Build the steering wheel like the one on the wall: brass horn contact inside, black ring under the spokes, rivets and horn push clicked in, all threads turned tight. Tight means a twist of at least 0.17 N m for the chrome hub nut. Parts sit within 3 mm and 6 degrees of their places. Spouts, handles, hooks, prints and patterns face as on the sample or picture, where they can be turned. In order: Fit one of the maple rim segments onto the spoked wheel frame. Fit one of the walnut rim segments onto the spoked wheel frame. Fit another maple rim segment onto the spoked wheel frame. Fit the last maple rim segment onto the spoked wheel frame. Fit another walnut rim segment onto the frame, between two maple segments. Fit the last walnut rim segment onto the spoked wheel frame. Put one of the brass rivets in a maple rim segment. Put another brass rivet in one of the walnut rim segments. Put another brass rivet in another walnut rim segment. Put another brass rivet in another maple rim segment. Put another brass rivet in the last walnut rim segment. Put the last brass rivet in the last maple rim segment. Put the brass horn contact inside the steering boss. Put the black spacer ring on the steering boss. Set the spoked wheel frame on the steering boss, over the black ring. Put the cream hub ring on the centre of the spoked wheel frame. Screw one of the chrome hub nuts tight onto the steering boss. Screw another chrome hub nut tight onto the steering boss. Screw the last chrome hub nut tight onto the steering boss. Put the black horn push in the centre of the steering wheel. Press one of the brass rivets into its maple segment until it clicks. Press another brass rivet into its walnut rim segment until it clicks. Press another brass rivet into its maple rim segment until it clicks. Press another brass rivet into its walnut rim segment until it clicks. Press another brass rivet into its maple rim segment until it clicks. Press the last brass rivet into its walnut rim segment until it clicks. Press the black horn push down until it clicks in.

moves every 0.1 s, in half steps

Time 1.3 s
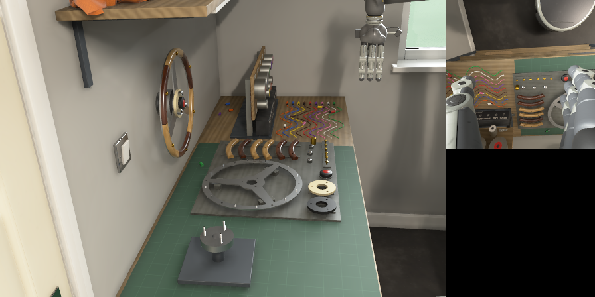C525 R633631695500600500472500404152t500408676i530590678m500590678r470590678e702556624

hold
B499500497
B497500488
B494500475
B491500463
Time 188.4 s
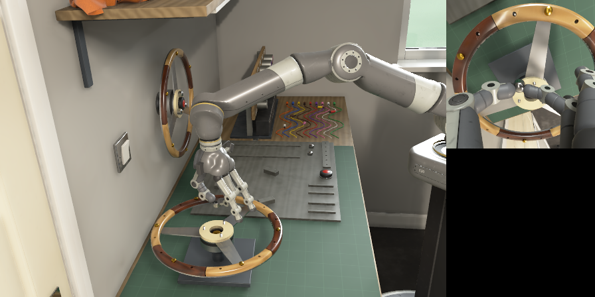C525 R481677536503600498583496444012t500479658i530599675m500514660r470594677e575587564

R454508434499480502500
R461510446499482502500
R470518457501486503500
R481524471501492503500
R491516487
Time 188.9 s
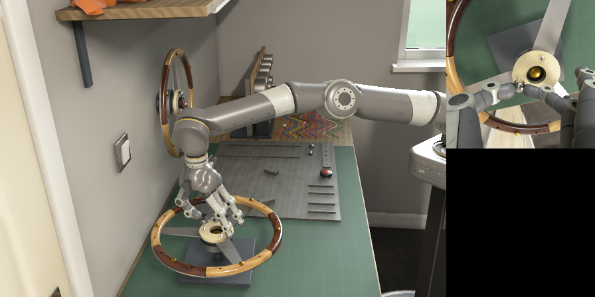C525 R474682524503600499589497455012t500479658i530599675m500514660r470594677e568608550

R496504498
hold
hold
R498506499500498500500
R501512498
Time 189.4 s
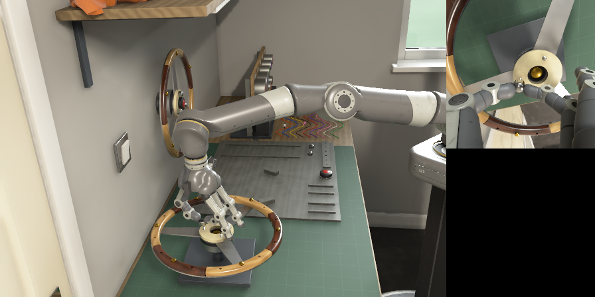C525 R473683524502600499590497455012t500479658i530599675m500514660r470594677e567609549

R501514498
R500510500
R500510500
R500512500
hold
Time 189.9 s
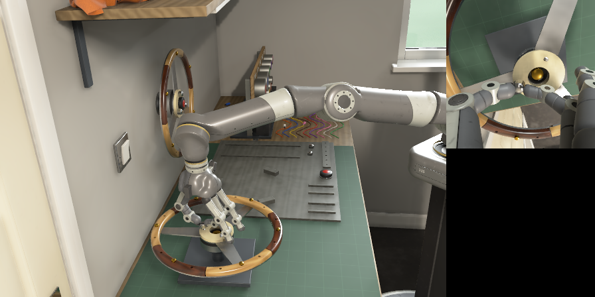C525 R473685524502600499589497455012t500479658i530599675m500514659r470594677e567610549

hold
R500504500
hold
hold
R497500501500528500500
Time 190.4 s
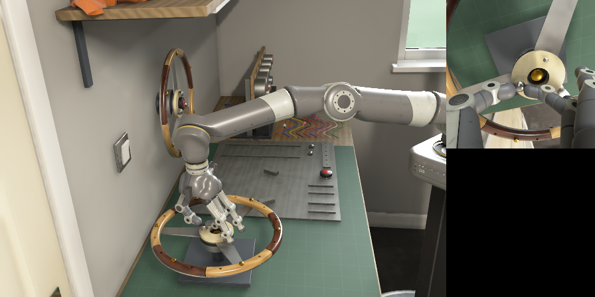C525 R473686523502600498588497453012t500480658i530599675m500515660r470594677e567610549

R496500503500558500500
R496502503500580500500
R497502501500596500500e507484481
R497502501500600500500e511480468
R499502502500602500500e512480466
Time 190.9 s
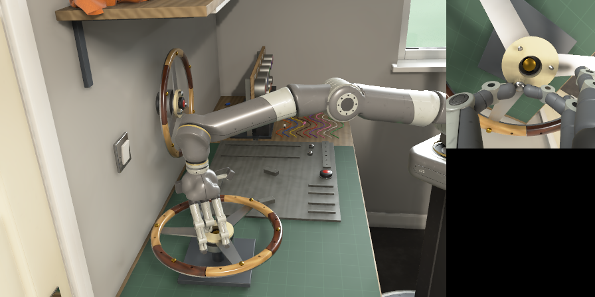C525 R473686523501600497525497403012t500480658i530599675m500515660r470594677e568607546

R499500502500600500500
R499500502500598500500
R499500502500596500500
R499502502500596500500
R498502499500598500500
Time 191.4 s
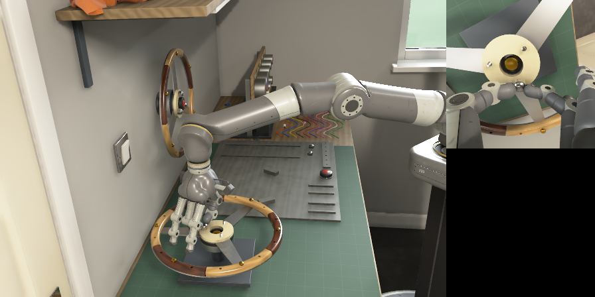C525 R473686524498600497436497423012t500480658i530599675m500515660r470594677e570603541

R498500499500598500500
R498500499500596500500
R500502500500596500500
R500502500500596500500
R498502499500598500500
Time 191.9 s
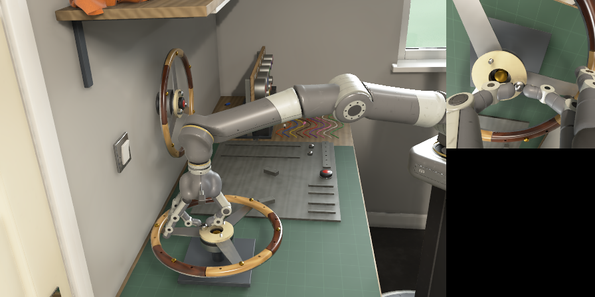C525 R473686524497600500400497506012t500479658i530599675m500514660r470594677e571603538

R498502499500600500500
R498502499502600501500
R499502497502602501500
R499502497499602502500
R496502498499602502500
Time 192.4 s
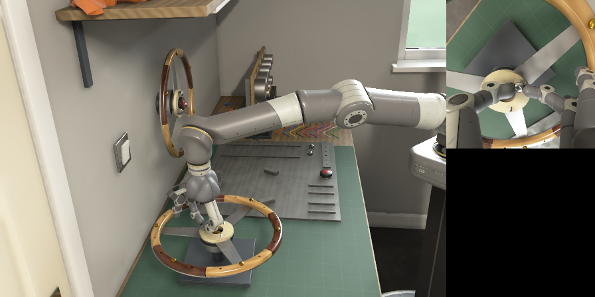C525 R473686524498600502450497587012t500479658i530599675m500514660r470594677e572606534

R498500499500600500500
R498502499500600500500
R499502497500600500500
R499502497500598500500
R499502497500598500500e495526497
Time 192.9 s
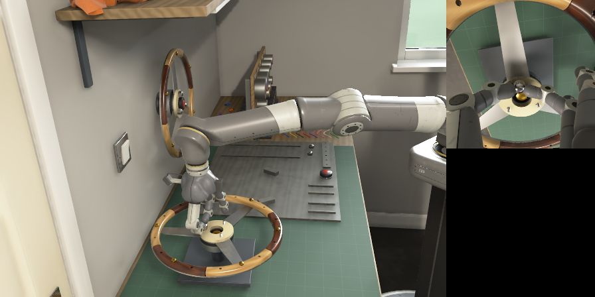C525 R473686524501600503543497590012t500480658i530599675m500515660r470594677e570612534

R499502497500600500500
R499502497500600500500
R499502497500600500500m500490495
R499502497500602500500
R499502497500602500500
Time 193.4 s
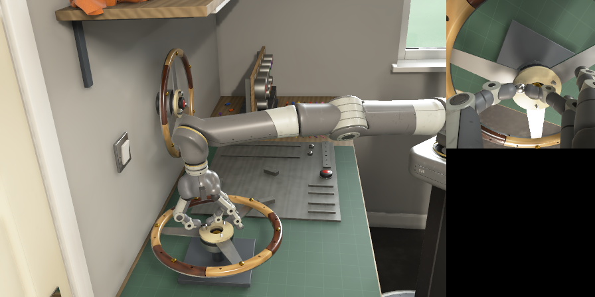C525 R473686524503600501599497515012t500481658i530599675m500516660r470594677e569616534

R497502496500594500500
R497502496500556500500
R497502496499518502500
hold
hold
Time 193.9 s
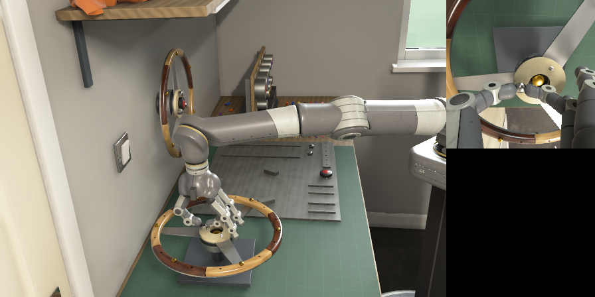C525 R473686524502600500598498479012t500481658i530599675m500516660r470594677e570615532

R498502499500500500500
Rt500503499
hold
hold
R498502499500490500500m500491496
R498502499501480498500t500501499m500496498
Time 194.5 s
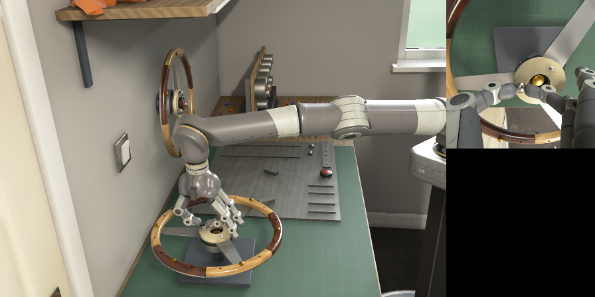C525 R473686524502600500598498481012t500481658i530599675m500516661r470594677e570615532

R498502499501478498500t500499500m500501500
R498502499498474499500t500498500m500502500
R498502499500444500500t500496500m500503500
R499500502500414500500t500497500m500503500
R499500502500404500500
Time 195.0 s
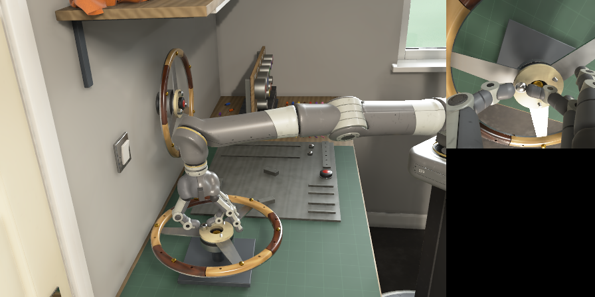C525 R473687524503600501596497527018t500478658i530599675m500519660r470594677e569616534

R499500502500402500500i500502499m500502500r500502499
R500498500500402500500i500513492m500501500r500515492
R500498500500402500500i500515491r500520489
R500500500500400500500i500514491r500522486
R500500500500398500500i500511492r500516489
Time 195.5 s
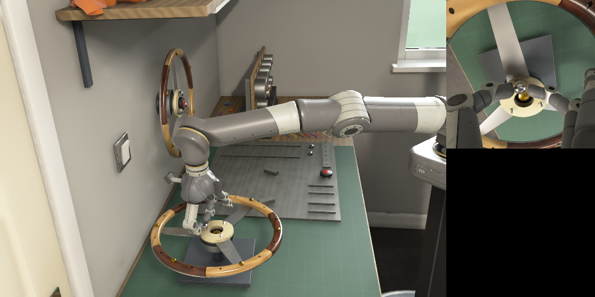C525 R473687524501600503534497594020t500478657i530614666m500521661r470613666e570612533

R500500500501398498500i500510491m500499499r500511492
R500500500501398498500i500505495r500506495
R499498502500398500500i500505496
R500498500500398500500r500502498
R501498498500398500500i500505496
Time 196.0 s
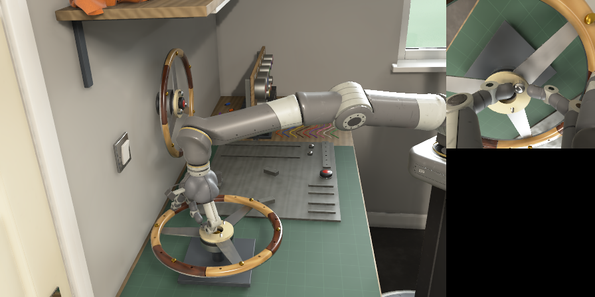C525 R473687524498600503439497579019t500478658i530620661m500520660r470622659e571607534

R498500499500400500500i500505496
R500500500500402500500r500503497
R500498500500402500500
R500500500500402500500i500502498
R500500500500402500500
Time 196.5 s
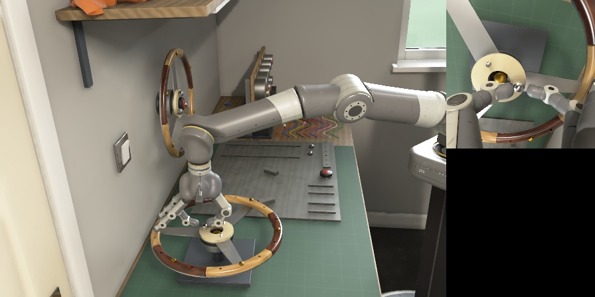C525 R472687524497600500400497496019t500478658i530623659m500520660r470622659e572603537

R500498500501402498500
R500498500501402498500i500503497
R501502498500402500500
R500500500500402500500
R501498498500404500500
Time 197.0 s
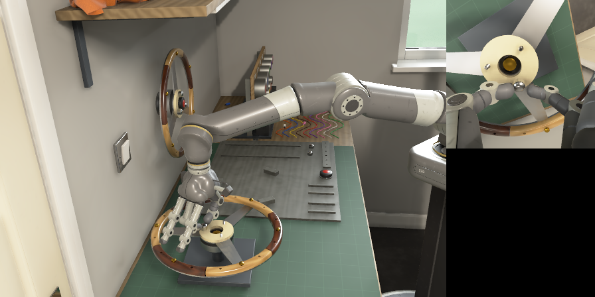C525 R473686524498600498446497416019t500477658i530622659m500520660r470622659e570604542

R502502501500406500500
R503502499501402498500e492516523
R503500499501400498500e487522532
R499500502500400500500e486522533
R500498500500400500500e489524528
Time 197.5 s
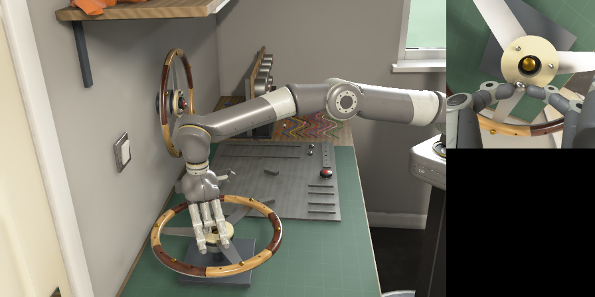C525 R473687524501600497537497407019t500477658i530622659m500520660r470622659e568607548

R500498500500402500500e490526522
R502500501500402500500e489526515
R502500501501426498500
R500500500501466498500e498514504
R501500498500492500500
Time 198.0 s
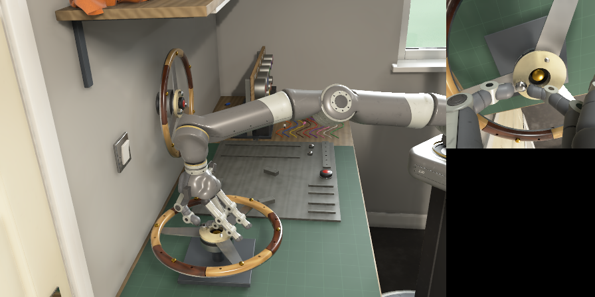C525 R473686524503600499589497455019t500477658i530622659m500520660r470622659e566613552

hold
hold
hold
hold
R500500500500508500500t500504500i500503498m500496500r500502498
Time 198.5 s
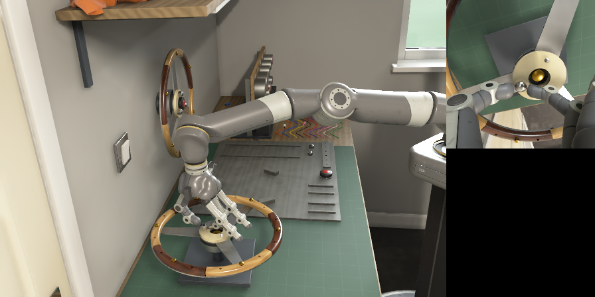C525 R473686524503600499589497455019t500477658i530622659m500520660r470622659e566613553

R500500500500516500500t500505500
R500500500500520500500m500496500
R500498500500526500500t500504500m500500501r500503497
R500500500500554500500t500500499m500498499r500503497e504490491
R501500498500582500500t500501498i500495504m500494497r500501499e508480484
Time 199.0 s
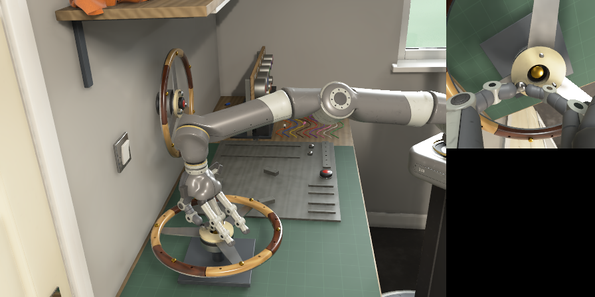C525 R473687524502600498573497431013t500481658i530624657m500518660r470621660e566611552

R501500498500598500500t500503497i500493506m500492495r500496503e509474480
R500500500500602500500i500492506m500494497r500493506e511472477
R499500502500600500500t500505498i500492506m500493497r500493506e512476470
R500500500500596500500i500492506r500495504e511482468
R498498499500594500500i500492505r500495503
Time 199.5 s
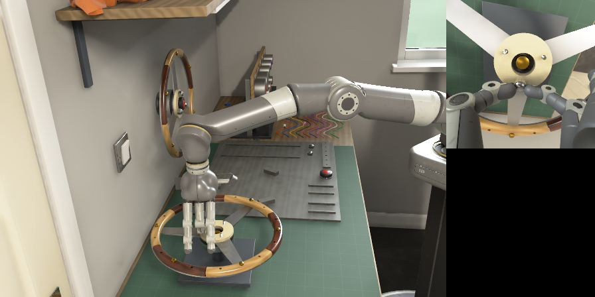C525 R473687524500600497487497401012t500480658i530614665m500516659r470612668e569606545

R498500499499594502500i500492505r500497502
R498500499501594503500i500492505r500498501
R498500499502596501500i500492505m500494497r500496503
R498500499500598500500i500492505
R498500499500598500500i500491504r500497502
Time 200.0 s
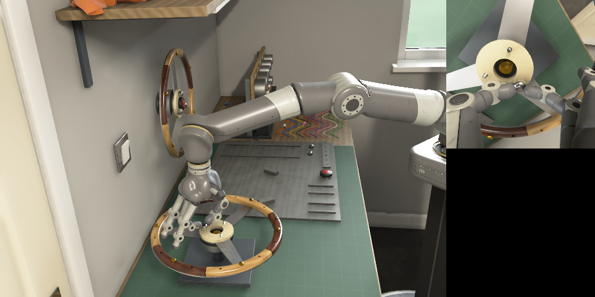C525 R473687524497600499413497452012t500480658i530602673m500515660r470606671e571603541

R498500499500598500500i500493503r500501499
R498500499499598502500
R498500499499598502500
R498500499500598500500
R496500498500600500500
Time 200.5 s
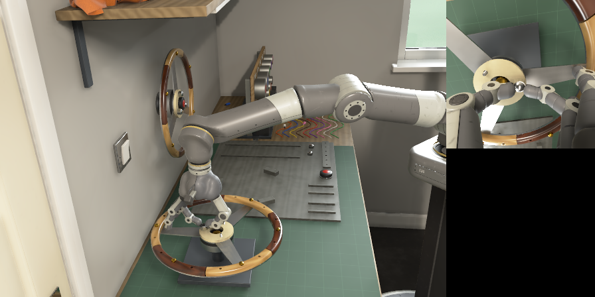C525 R473686524497600501410497543012t500480658i530595676m500515660r470603674e571604537

R498502499502602501500
R498502499502602501500
R498502499500604500500
R498502499500604500500
R500502500500602500500
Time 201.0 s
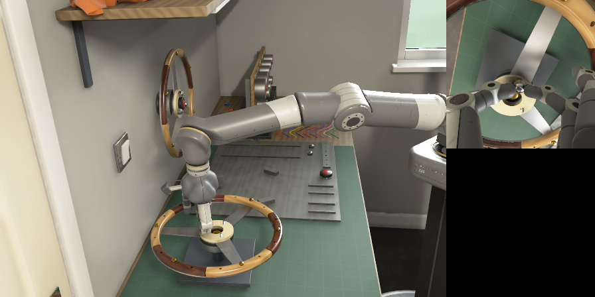C525 R473686524500600503488497599012t500480658i530595676m500515660r470603674e571609535

R500502500500602500500
R500502500500602500500
R500502500500600500500e498522495
R501502498500600500500
R501502498500598500500
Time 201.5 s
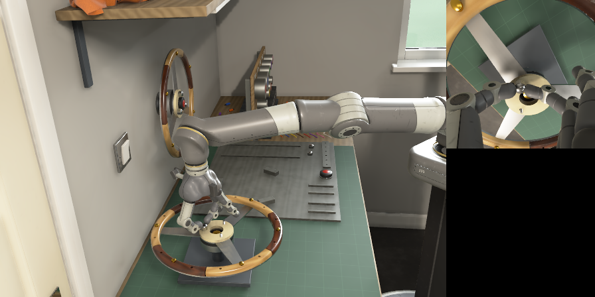C525 R473687524502600502576497565012t500481658i530595676m500516660r470603674e570614534

R501502498500598500500t500504497
R499502497500598500500
R499502497500598500500
R499502497500576500500
R499502497500534500500
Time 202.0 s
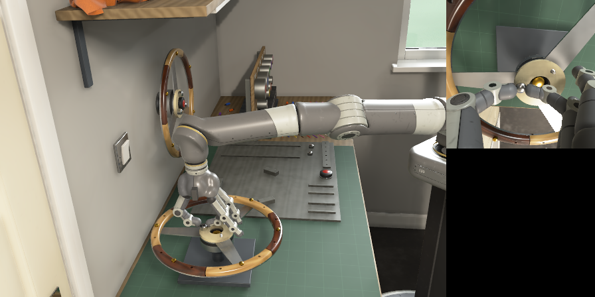C525 R473687524503600500599497483012t500482657i530595676m500517660r470603674e570615534

R499502497500508500500
hold
hold
R500500500500500500500
hold
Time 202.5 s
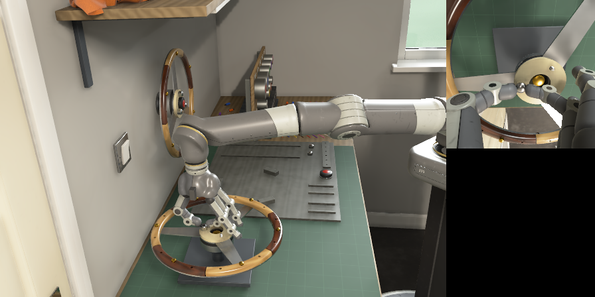C525 R473687524502600500598498478012t500482657i530595676m500517660r470603674e570615533

hold
hold
R500500500500500500500
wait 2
Rt500503499m500491496
R500500500500498500500t500502499m500494497r500504498
R500500500500488500500t500501500m500498499r500501499
R499502497501480498500t500499500m500501500r500499500
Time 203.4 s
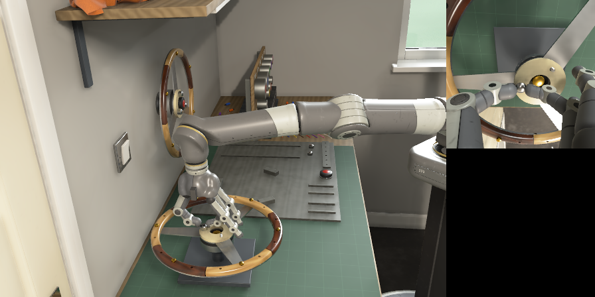C525 R473686524502600500599498484012t500482657i530595676m500517661r470603673e570614533

R499502497501480498500t500497500m500503500r500499501
R500502500500472500500m500503500r500496502
R501500503500444500500
R502498501500416500500t500498500i500508496r500506497
R499500502498404499500i500519490r500516490
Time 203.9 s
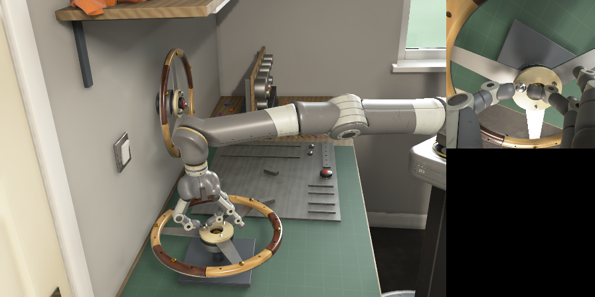C525 R473687524503600501593497537018t500479657i530599674m500520661r470603673e569615534

R500500500498402499500i500520488r500516490
R499500502500402500500t500499501i500518488r500512492
R500498500500402500500i500512491r500508494
R500498500500400500500i500508493r500507494
R500498500500398500500i500505496r500506495
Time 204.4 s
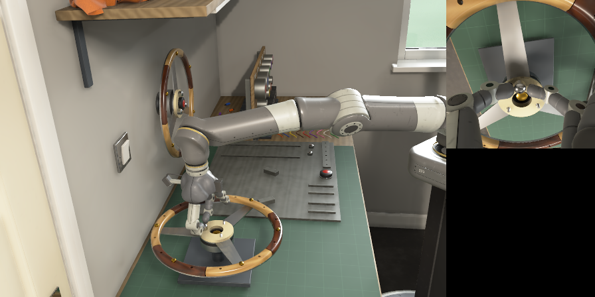C525 R473687524501600503522497597019t500478658i530622659m500520661r470621661e570612534

R500500500500398500500r500505496
R500500500500398500500
R500500500500398500500
R498500499500396500500
R498498499500398500500r500502498
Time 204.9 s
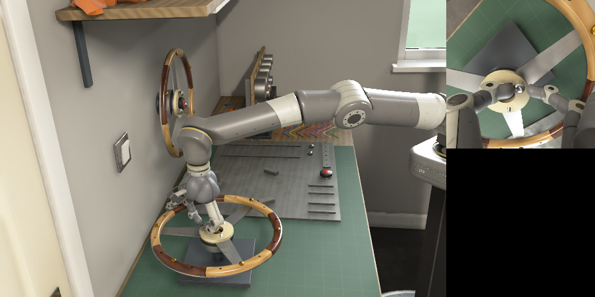C525 R473687524498600502430497571019t500478658i530625657m500520661r470623659e571607535

R500498500500400500500
R500500500500402500500
R500498500500402500500r500503497
R500500500500402500500
R500500500500402500500
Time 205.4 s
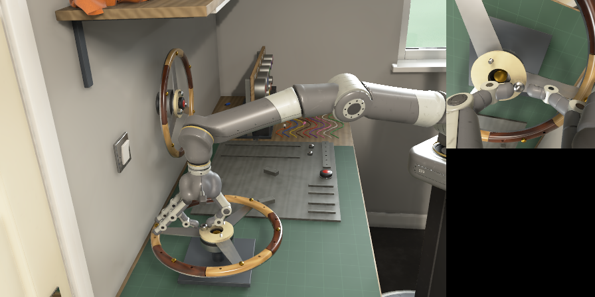C525 R472687524497600499401497484020t500477658i530625657m500520661r470623659e571603538

R500500500500402500500
R500498500500402500500
R501498498500402500500
R501500498500404500500
R502502501501406498500
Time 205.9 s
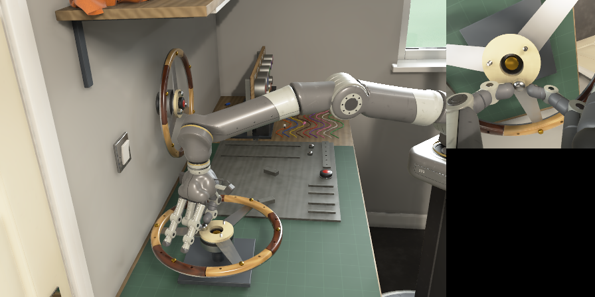C525 R473687524498600497455497411020t500477658i530625657m500520661r470622659e570603543

R502500501501404498500
R503500499500402500500e489512528
R503500499500400500500e488516539
R499498502500398500500e488524534
R499500502500400500500e488528525
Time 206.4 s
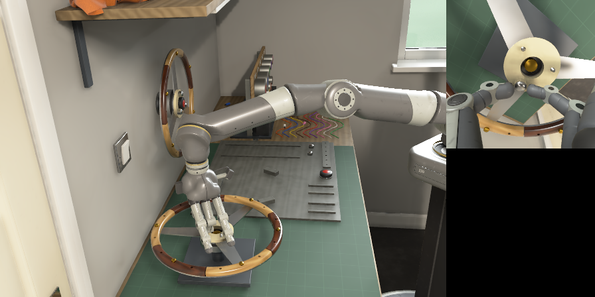C525 R473686524501600497548497412020t500477658i530625657m500520661r470622659e568608550

R501500498500404500500e491526520
R500498500500406500500e492526512
R499500502500428500500
R500502500500466500500
hold
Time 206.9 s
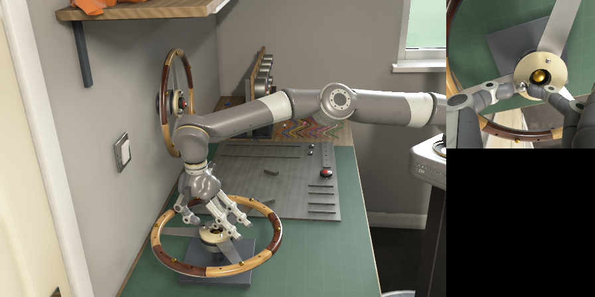C525 R473687524502600498590497456020t500477658i530625657m500520661r470622659e566613553

hold
hold
R501500498500510500500t500505500m500494500r500502498
R501500498500518500500
R500498500500520500500t500505500m500494500
R500500500500524500500t500501500m500499499
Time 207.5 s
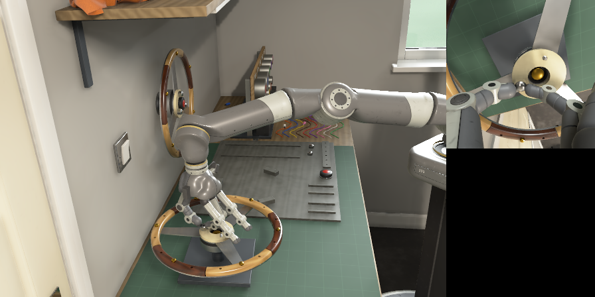C525 R473686524502600498584497446013t500481659i530625657m500517662r470622660e566612553

R500502500500550500500t500501498m500496497
R500502500500580500500t500502497i500496503m500493495r500499500e502484492
R500500500500594500500t500504497i500492507m500491495r500495504e506476483
R498498499500598500500i500490508m500492496r500493506e510474478
R500498500500600500500i500492506r500494504e510476474
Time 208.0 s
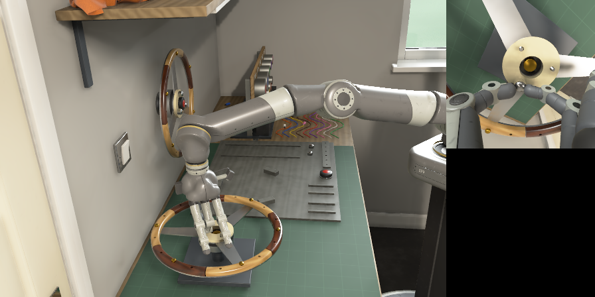C525 R473687524501600497527497404012t500480658i530616664m500516660r470614666e568608550

R500498500500600500500i500493505r500495503e511478468
R500498500500600500500i500493505r500496503e513482464
R500498500500598500500i500494504r500492505
R498498499500596500500
R498498499499596502500t500506497i500499501r500498501
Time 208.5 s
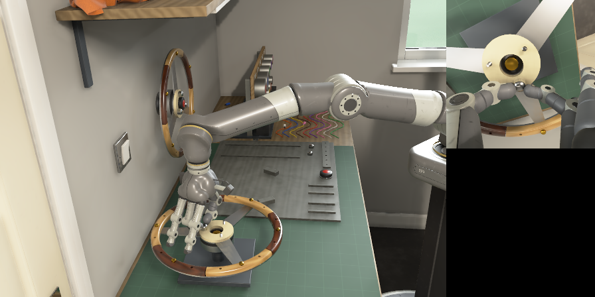C525 R473687524499600498437497423012t500480658i530606671m500515660r470604672e570604543

R500498500501596503500i500499501m500493497r500498501
R498498499502598501500r500497501
R498500499500598500500i500501499
R498500499500598500500r500497502
R498500499500598500500r500495502
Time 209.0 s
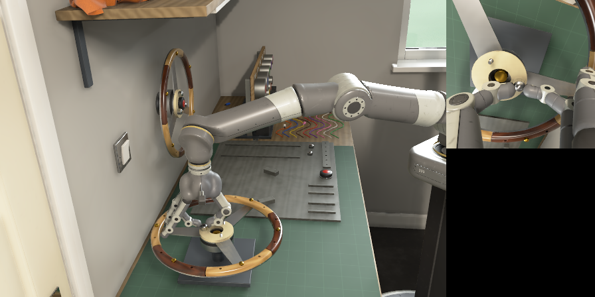C525 R473687524497600500400497507012t500480659i530604673m500514660r470601674e571604539

R498500499500598500500
R498500499499600502500m500494497r500498501
R498500499501602503500r500498501
R498500499502604501500
R498500499500604500500
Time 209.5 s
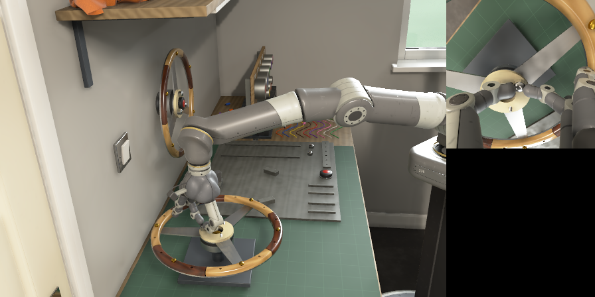C525 R473686524498600503450497586012t500480659i530603673m500515660r470596676e571606535

R498502499500602500500
R500502500500602500500
R500502500500604500500
R500502500500604500500
R500502500500600500500
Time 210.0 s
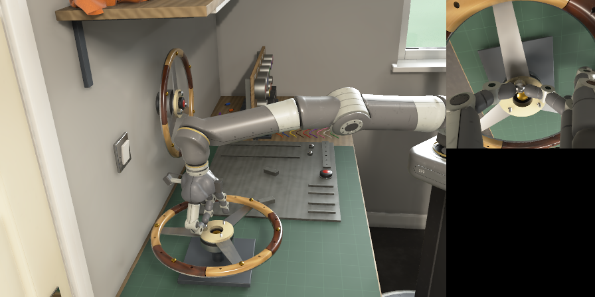C525 R473687524501600503546497589012t500481658i530603674m500516661r470595676e570612535

R500502500500598500500
R500502500500598500500
R501502498500598500500
R499502497500598500500
R499502497500598500500
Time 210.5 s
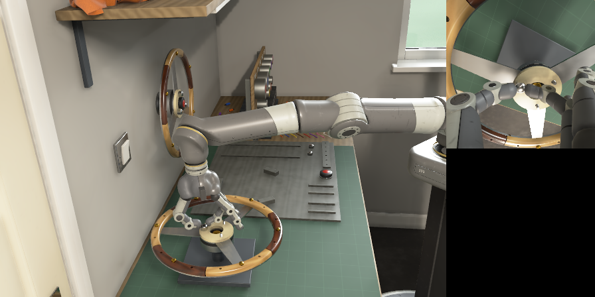C525 R473686524503600501599497515012t500482658i530603674m500517661r470595676e569615535

R499502497500576500500
R499502497500536500500
hold
hold
R500500500500500500500
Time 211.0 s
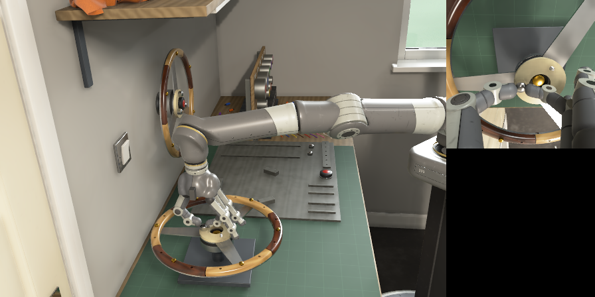C525 R473686524503600500598497479012t500482657i530603674m500517661r470595676e569615535

hold
hold
Rt500503498m500490495
R500500500500500500500
hold
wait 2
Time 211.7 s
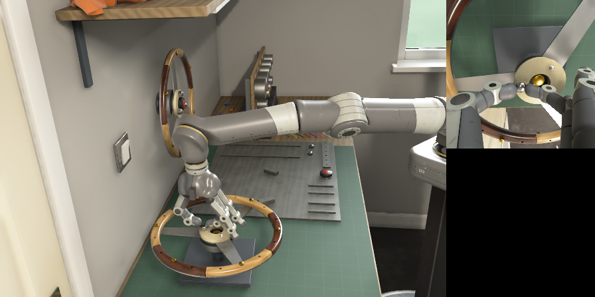C525 R473686524503600499597497478012t500482658i530603674m500517661r470595676e570614534

R500500500500496500500
R500502500500488500500t500502499i500502499m500495498
R499502497500480500500t500499500i500501500m500501500
R499502497501478498500t500498500m500502500
R500504500501474498500t500496500m500503500
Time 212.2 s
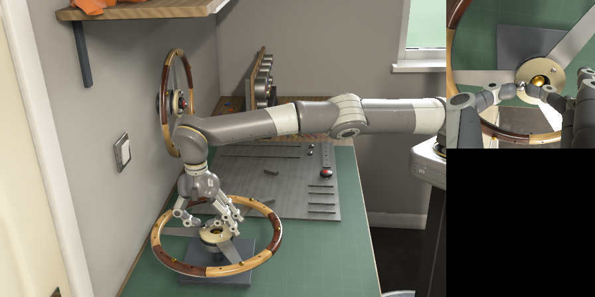C525 R473687524503600500600497492014t500481657i530603673m500518661r470595676e569615535

R501504503500446500500i500505497m500504499r500507497
R502498501500416500500i500510493r500514492
R500498500500402500500i500511492m500501499r500516491
R499502502500402500500i500511492r500515490
R499500502500400500500i500510493m500499500r500514490
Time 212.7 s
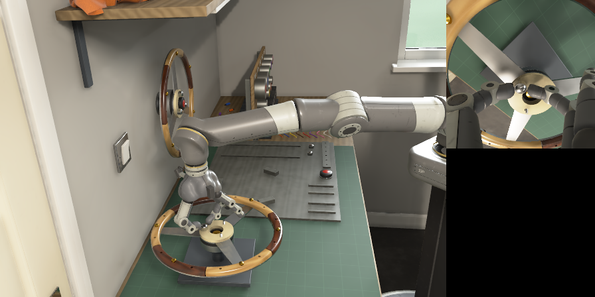C525 R473687524502600502573497568019t500478657i530613667m500521660r470613666e570613535

R500498500500398500500r500511491
R500500500501398498500i500505495r500508493
R500500500501398498500i500507494r500505496
R500500500500396500500
R500498500500398500500
